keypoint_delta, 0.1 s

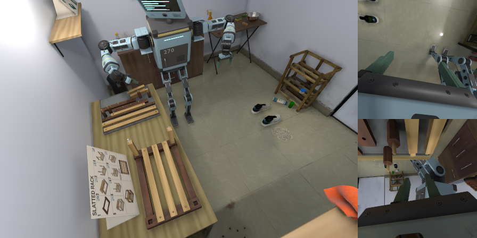R -485 918 1230, 53 71 47, -67 1 74, 36. L 351 947 1418, 0 100 0, -95 0 -30, 110. Base. Camera 1084, -7 77 63, 100 9 0

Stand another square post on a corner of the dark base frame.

R501501497499499501500499501 L501501497500500501500500501 B524504463
